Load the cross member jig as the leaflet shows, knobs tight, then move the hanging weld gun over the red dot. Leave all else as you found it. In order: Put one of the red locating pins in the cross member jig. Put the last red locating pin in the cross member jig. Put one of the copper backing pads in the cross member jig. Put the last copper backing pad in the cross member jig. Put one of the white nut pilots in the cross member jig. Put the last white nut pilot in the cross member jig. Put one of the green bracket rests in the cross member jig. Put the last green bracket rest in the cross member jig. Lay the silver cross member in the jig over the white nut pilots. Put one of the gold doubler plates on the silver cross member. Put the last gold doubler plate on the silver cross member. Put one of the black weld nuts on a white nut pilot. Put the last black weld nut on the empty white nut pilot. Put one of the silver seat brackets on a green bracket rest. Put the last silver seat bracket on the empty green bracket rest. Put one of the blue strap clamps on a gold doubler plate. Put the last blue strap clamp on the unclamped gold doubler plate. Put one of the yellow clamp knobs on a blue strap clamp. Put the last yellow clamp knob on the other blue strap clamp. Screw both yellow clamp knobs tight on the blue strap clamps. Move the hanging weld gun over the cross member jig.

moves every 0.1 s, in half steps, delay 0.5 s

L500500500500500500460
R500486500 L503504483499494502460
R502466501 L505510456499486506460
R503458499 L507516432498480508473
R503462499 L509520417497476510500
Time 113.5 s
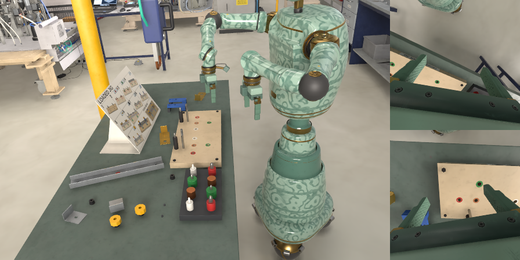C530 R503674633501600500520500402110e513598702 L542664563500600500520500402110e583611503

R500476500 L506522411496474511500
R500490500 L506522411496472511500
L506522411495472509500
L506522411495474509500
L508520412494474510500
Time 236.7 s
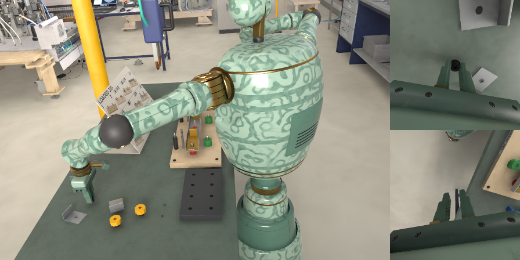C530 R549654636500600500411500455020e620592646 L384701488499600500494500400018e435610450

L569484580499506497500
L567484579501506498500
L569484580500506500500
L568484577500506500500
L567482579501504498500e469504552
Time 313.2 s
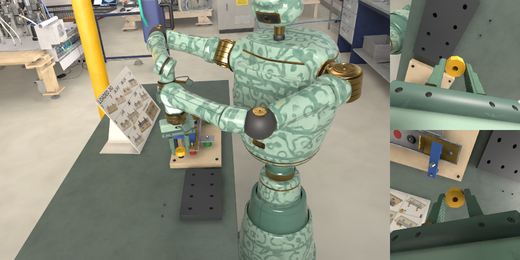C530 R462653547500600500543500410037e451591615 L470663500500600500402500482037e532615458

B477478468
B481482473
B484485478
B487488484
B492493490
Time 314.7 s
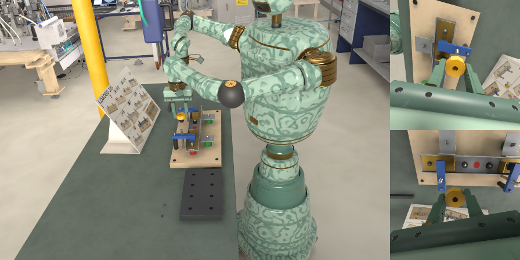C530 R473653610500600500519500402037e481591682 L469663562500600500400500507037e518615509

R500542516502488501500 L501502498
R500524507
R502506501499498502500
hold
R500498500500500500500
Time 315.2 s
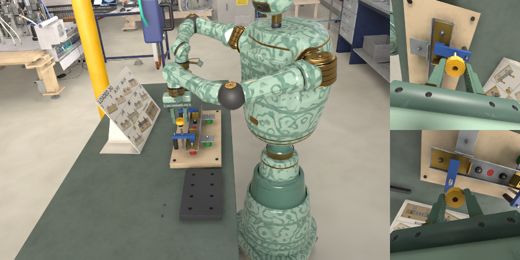C530 R472663619500600500541500409037e486596688 L467669561500600500400500506037e518617509

R500498500
L500500500
L502508504499500502500
L503516506
L502514504497500501500
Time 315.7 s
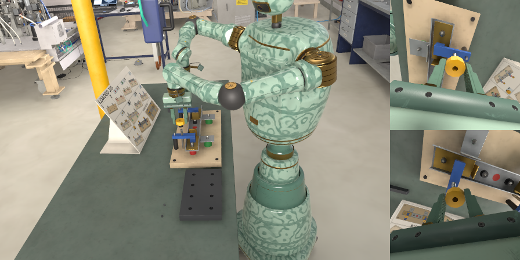C530 R472668620500600500545500411037e487599690 L467669560500600500400500506037e518617508

hold
hold
hold
L501506498502500501500
L501512498
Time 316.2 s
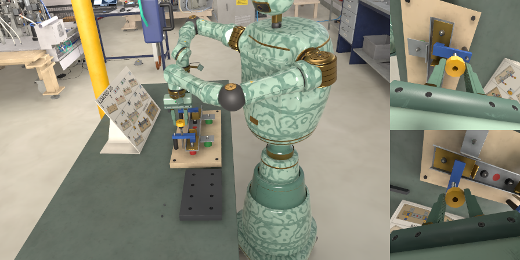C530 R472667620500600500544500410037e487599690 L468671561500600499400500506037e518618509

L500518500
L500522500
L500524500
L500522500
hold
L500504500
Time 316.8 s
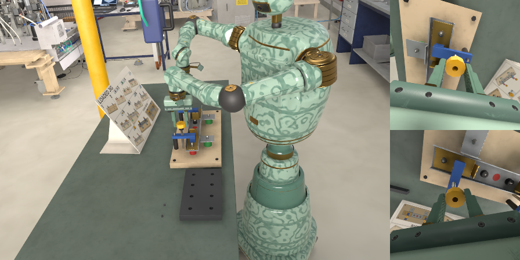C530 R472667620500600500544500410037e487599690 L468673561499600499400499506037e518619509

hold
hold
R502508504
R504516509501500498500
R503512506
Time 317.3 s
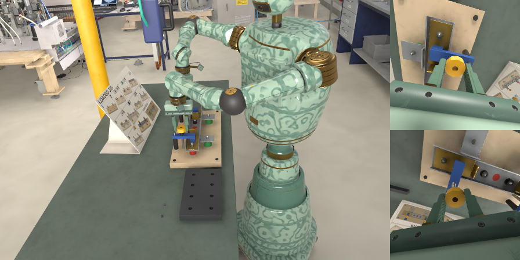C530 R472667620500600500544500410037e487599690 L468678561499600499400499506037e519622510

R499504502
hold
hold
hold
hold
hold
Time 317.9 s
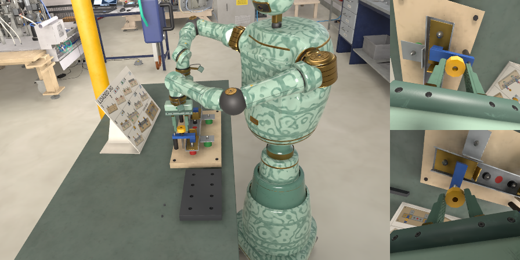C530 R472670621501600500544500410037e488600690 L468678561499600499400499506037e519622510

R501500503
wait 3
R501506498
R499512497
R498518499
R500522500
R502522501
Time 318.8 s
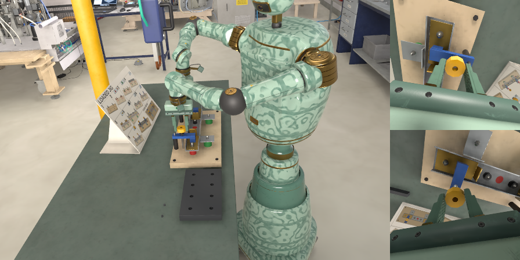C530 R472670621501600500544500410037e488600690 L468678561499600499400499506037e519622510

R501520498
R500512500
R500504500
hold
hold
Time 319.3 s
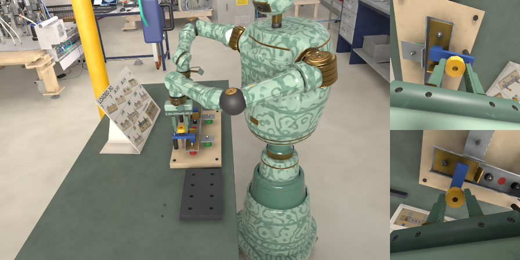C530 R472674621501600501544500410037e487601689 L468678561499600499400499506037e519622510

R500504500498544499500 L500504500500544500500
R500504500498588499500 L501504498500590500500
R500504500498602499500 L503504499500604500500
R500504500498604499500 L503504499499606502500
R500504500500604500500 L503504499499606502500
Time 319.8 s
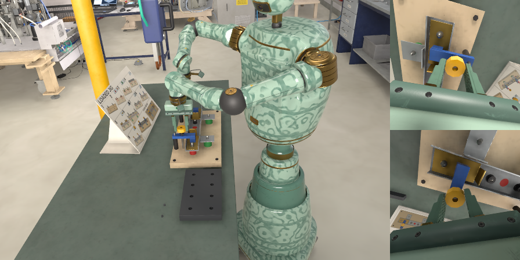C530 R472676621500600501544501410037e486601689 L468678561499600499400499506037e519622510

R500504500500604500500 L503504499500606500500
R500504500497604501500 L503504499500606500500
R500504500499606502500 L503504499500606500500
R499504502500604500500 L501504498500606500500e502490497
R499502502500604500500 L501504498500608500500
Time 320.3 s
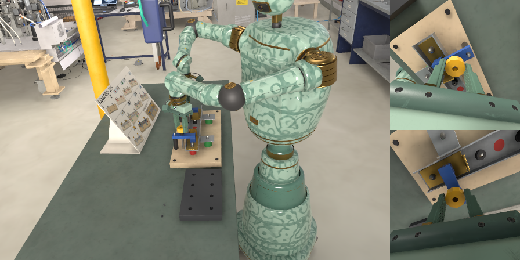C530 R472676621501600501465501406037e487603689 L468678561499600499438500578037e518618509

R499502502500606500500 L501504498499606502500
R499502502500606500500 L501502498499606502500
R501502503500604500500 L501502498500606500500
R501502503500604500500e500498500 L501502498500606500500
R501502503500604500500 L501502498499606502500
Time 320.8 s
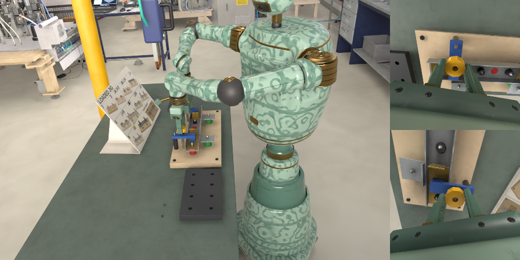C530 R472677620501600500403501477037e487605690 L468678561500600499532501595037e518613509

R501502503500604500500 L501502498499606502500
R501502503500602500500 L500502500499606502500
R502502501500602500500 L500502500499606502500
R502502501500604500500 L500502500499606502500
R502502501498604499500 L500502500499606502500
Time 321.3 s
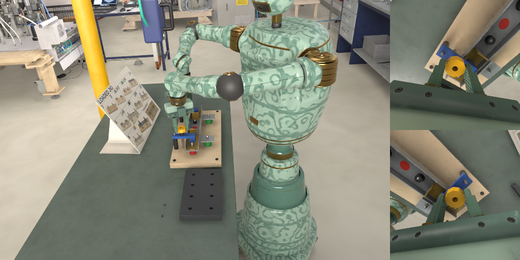C530 R472677621501600500428500569037e487606690 L468678560499600499597501523037e517608509

R502502501498602499500 L499502502499604502500e500498504
R502502501500604500500 L501502503499604502500
R502502501500604500500 L501502503500604500500
R502502501500602500500 L501502503500598500500
R502502501500602500500 L501502503500560500500
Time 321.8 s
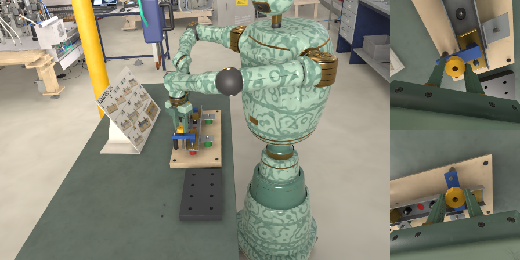C530 R472677621501600500518500598037e487607690 L467678560499600499571500430037e517605510

R502502501499604502500e500496500 L502502501500520500500
R503502499500604500500
R501502498500596500500
R500502500499560502500
hold
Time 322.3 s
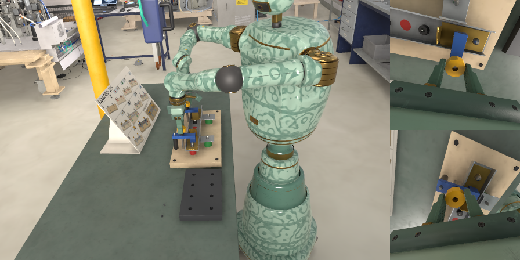C530 R472677621501600500592499540037e488608691 L467678561499600499486499401037e517603511

hold
R500502500500500500500
hold
R500502500500500500510 L502502501500500500510
hold
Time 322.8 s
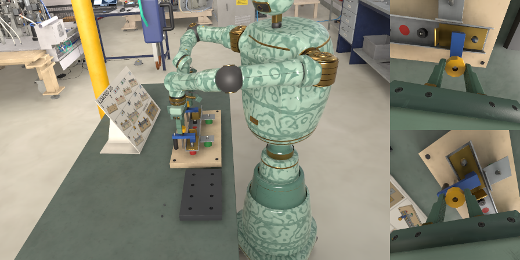C530 R472677621500600500594500466037e488608691 L467678561499600499482499402037e517603511

hold
L500500500
R500498500500492500500 L500500500500492500500
R500498500500454500500 L500498500500454500500
R500498500500414500500 L501498498500414500500
R501500498500396500500 L501498498500394500500
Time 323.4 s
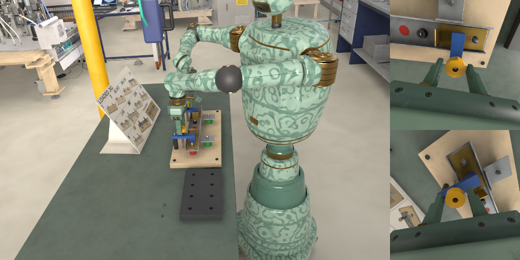C530 R472677621501600500594499466047e488609691 L467679561499600499482499402047e517603512

R501500498500392500500 L501500498500392500500
R500498500499392502500 L502500497500392500500e502514492
R500498500499392502500 L504500498500392500500
R502500501500392500500 L503498499502392501500
R500500500500392500500 L502500501500392500500
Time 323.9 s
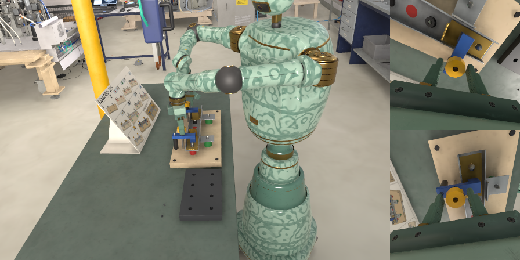C530 R472677621501600500600499510047e488608691 L467679561499600499527499404047e517603511

R501498498500392500500e497492498 L502500501500392500500
R501498498502392501500 L504498500500394500500
R501498498502394501500 L503498499500394500500
R503500499500394500500 L502500501500392500500e502520497
R502500501498394499500 L502500501500394500500
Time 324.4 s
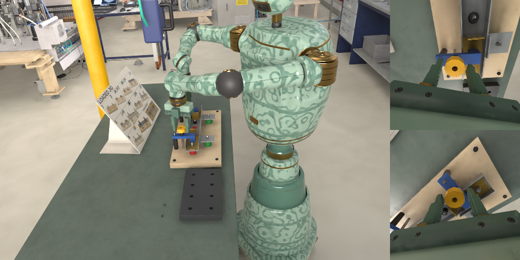C530 R472677621501600500542500591047e488608691 L467679560499600499597501474047e517606510

R500498500500392500500 L502498501500394500500
R500498500500392500500e497488498 L502498501500392500500
R503500499500394500500 L502500501500392500500
R503498499500392500500 L502500501500392500500
R503498499500392500500 L501498503500392500500
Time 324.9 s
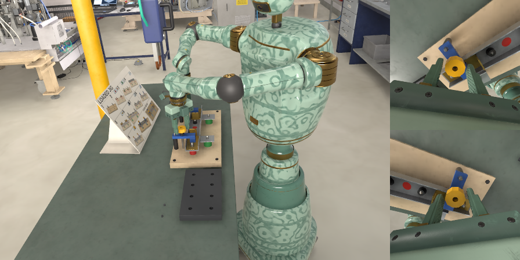C530 R472677621501600500444501583047e487606690 L468679560500600499572501570047e517610509

R502498501500392500500 L499500502500392500500e503524502
R502500501500392500500 L499500502500392500500
R502500501500392500500 L500500500500392500500
R500498500500394500500 L500498500500394500500
R500498500500392500500 L500500500500392500500
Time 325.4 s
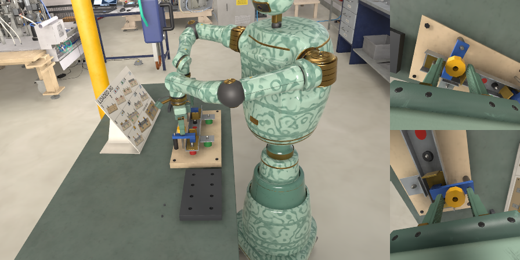C530 R472677621501600500400501494047e487605690 L468679561499600499476501597047e518614508

R502500501500392500500e498492499 L498500499500394500500
R502500501500392500500 L499500502501392498500e501512505
R500498500500392500500 L500498500501392498500e499500502
R500498500500394500500 L498498499500394500500
R500500500500400500500 L499500497500402500500
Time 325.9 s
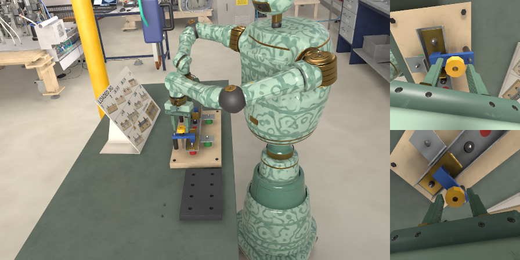C530 R472677621501600500454500411047e487604690 L468678561499600499404499529047e519620509

R502500501500438500500 L501500498500438500500
R502498501500480500500 L500498500500480500500
hold
hold
R501500498500500500460 L501500498500500500460
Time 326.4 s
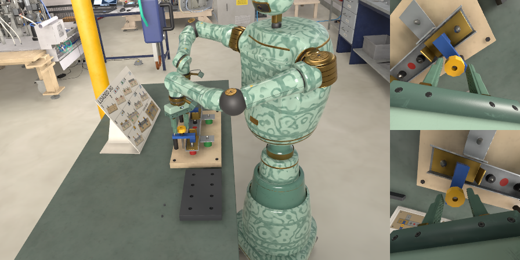C530 R472677621501600500553499415047e487602689 L467678561499600499426499433047e519623510

R501500498500500500460 L503500499500500500460
R500500500500500500464 L499500497499500502464
hold
R500500500500508500500 L499500497500508500500
R500500500500546500500 L500500500500546500500
